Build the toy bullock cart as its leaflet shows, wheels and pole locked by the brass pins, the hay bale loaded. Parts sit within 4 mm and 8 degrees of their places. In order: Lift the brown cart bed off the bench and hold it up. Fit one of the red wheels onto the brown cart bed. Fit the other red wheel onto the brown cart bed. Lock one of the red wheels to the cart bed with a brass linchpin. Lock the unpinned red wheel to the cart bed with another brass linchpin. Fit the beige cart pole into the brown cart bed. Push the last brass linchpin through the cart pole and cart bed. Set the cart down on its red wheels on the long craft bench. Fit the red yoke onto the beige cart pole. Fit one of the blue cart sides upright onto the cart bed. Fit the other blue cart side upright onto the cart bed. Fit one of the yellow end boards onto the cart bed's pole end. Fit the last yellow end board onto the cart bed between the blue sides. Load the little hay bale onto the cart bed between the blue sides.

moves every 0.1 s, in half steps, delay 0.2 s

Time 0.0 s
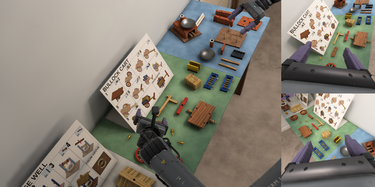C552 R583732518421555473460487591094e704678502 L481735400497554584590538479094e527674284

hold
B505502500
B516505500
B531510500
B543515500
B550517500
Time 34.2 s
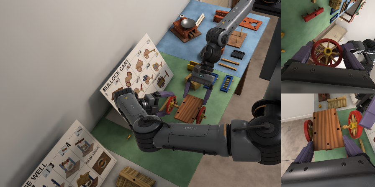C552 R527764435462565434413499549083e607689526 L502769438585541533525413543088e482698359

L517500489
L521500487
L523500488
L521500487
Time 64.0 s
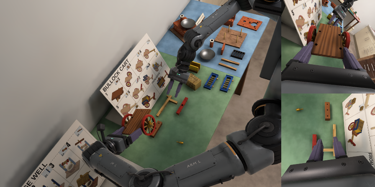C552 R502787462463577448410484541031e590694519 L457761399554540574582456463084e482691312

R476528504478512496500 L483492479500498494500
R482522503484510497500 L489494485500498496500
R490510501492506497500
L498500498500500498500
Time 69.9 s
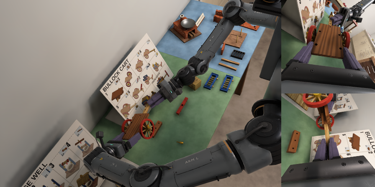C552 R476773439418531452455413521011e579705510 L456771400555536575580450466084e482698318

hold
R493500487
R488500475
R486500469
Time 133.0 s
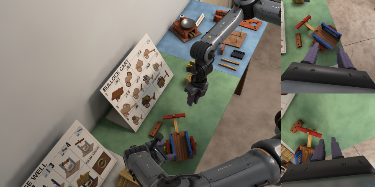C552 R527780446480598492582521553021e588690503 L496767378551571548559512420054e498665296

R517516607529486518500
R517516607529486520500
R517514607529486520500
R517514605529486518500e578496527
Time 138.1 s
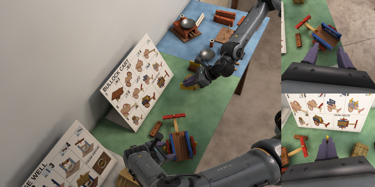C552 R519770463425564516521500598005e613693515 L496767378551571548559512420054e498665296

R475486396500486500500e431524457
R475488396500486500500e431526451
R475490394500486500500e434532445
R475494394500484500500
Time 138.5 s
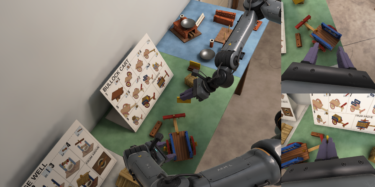C552 R513766440424564508511500599005e598698507 L496767378551571548559512420054e498665297

R475500396500482500500
R479508404500482500500
R484518419500482500500
R489526451500486500500
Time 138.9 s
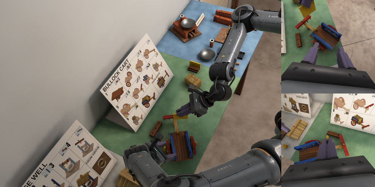C552 R508765417423564499499500600005e584705495 L496767378551571548559511420054e498665296

R495530484
R500520500
hold
hold
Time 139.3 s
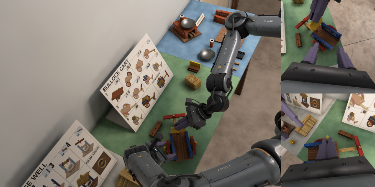C552 R505770405424564492489500599005e577705488 L496767378551571548559512420054e498665296

R500504500498498500500
R498508498
R498508498
R500506498
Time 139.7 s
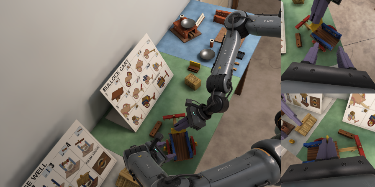C552 R505771405424564491489500599005e577704488 L496767378551571548559512420054e498665296

R502508500
R500510500
R500512500
R500510500
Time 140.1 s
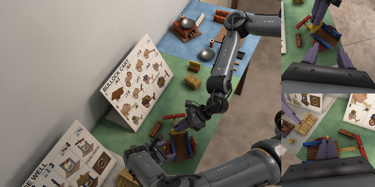C552 R505773405424564491488501599005e577704488 L496767378551571548559512420054e498665296

R500506500
hold
hold
hold
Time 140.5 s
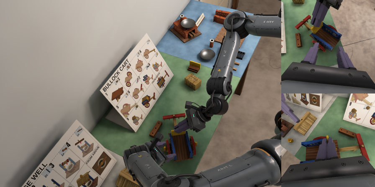C552 R505775405424564491488501599005e577704487 L496767378551571548559512420054e498665296

R500510500
R500522500
R500526498
R500524500
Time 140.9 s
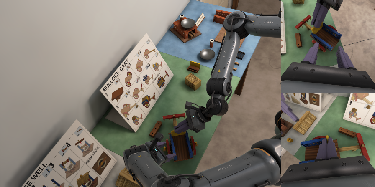C552 R505777405424564491488501599005e576704487 L496767378551571548559512420054e498665296

R500522500
R500518500
R500510500
R500504500
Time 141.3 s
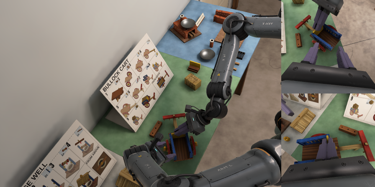C552 R505782405424564491488501599005e575705485 L496767378551571548559512420054e498665296

hold
hold
R500500500498500500513
hold
hold
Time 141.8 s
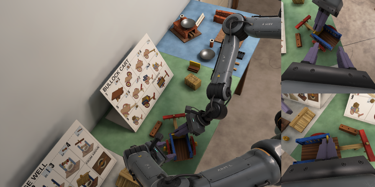C552 R505783404424564490488501599005e575705485 L496767378551571548559512420054e498665296

hold
hold
hold
hold
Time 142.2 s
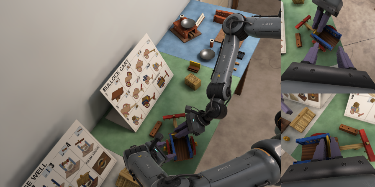C552 R505783405424564490488502599018e575705485 L496767378551571548559512420054e498665296

hold
hold
hold
hold
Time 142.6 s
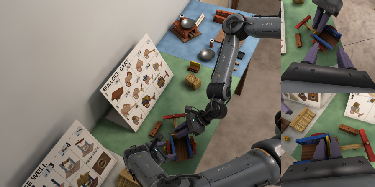C552 R505783405424564490488502599018e575705485 L496767378551571548559512420054e498665296

R510482501
R519464509500502500503
R527462542502510502500
R535472577502520502500
R537484599502524502500
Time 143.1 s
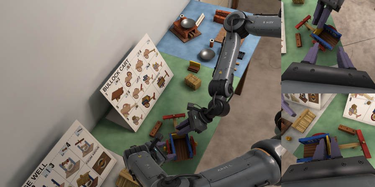C552 R508778406423564491490501599018e577704487 L496767378551571548559512420054e498665296

R535494605502522504500
R531502606500518504500
R531508608500516502500
R531512608500516500500e547468541
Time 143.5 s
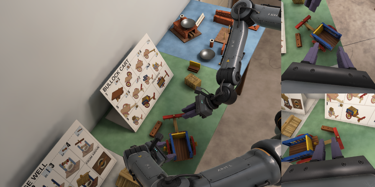C552 R516775428422562505506500600021e585698499 L496767378551571548559512420054e498665296

R529514606502516502500e567496543
R527516606502516502500e589518544
R529516606500514502500e601526541
R527516606500514502500e606530533
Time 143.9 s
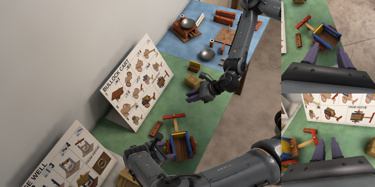C552 R522777452422561514518500598021e597692508 L496767378551571548559512420054e498665296

R527518606502514502500e607530523
R527518608502514502500e593518516
R527518608502514502500
R527516608502514502500
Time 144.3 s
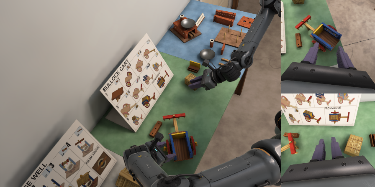C552 R529781475423560523529500596021e620698516 L496767378551571548559512420054e498665296

R527516606500514502500
R527518606500514502500e554500502
R527518604500514502500
R529516600500514502500
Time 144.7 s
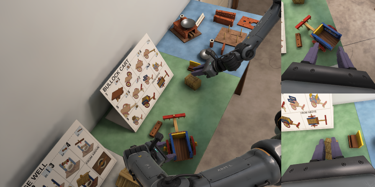C552 R534785499425559531539500592021e634697518 L496767378551571548559512420054e498665296

R526510592502514502500
R521508574502512500500
R514506553500510500500
R508502529
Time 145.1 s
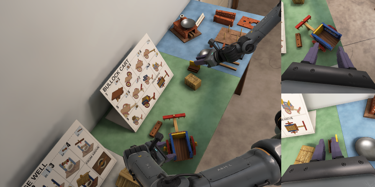C552 R540788520428558540548500588021e643696518 L496767378551571548559512420054e498665296

R503500510
hold
hold
hold
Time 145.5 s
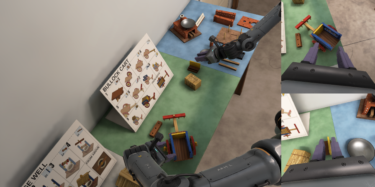C552 R542788526430558542551500586021e645695518 L496767378551571548559512420054e498665296

hold
R490518503
R481534507
R481536507
R487530507
R489526507e476512496
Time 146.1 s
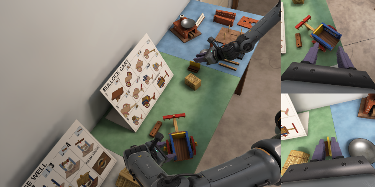C552 R540792527430558542551500586021e641698518 L496767378551571548559512420054e498665297

R490520505e476506498
R494512504e488504499
hold
hold
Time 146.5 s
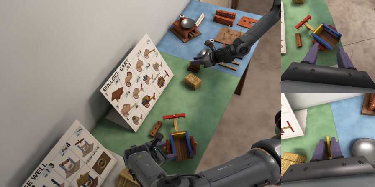C552 R537798528430558542551500586021e636701517 L496767378551571548559512420054e498665296

R500498500500500500479
hold
hold
hold
hold
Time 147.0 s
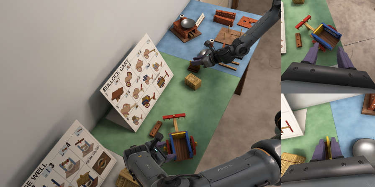C552 R537798528430558542551500586021e636701517 L496767378551571548559512420054e498665296

hold
hold
hold
hold
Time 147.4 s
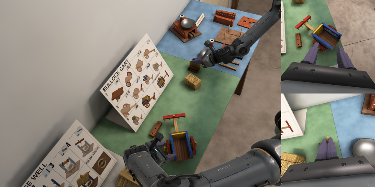C552 R537798528430558542551500586005e636701517 L496767378551571548559512420054e498665296

hold
R500480500
R498458496500498500500
R496448478500494500500
R491448453500488500500
R485452425500484500500
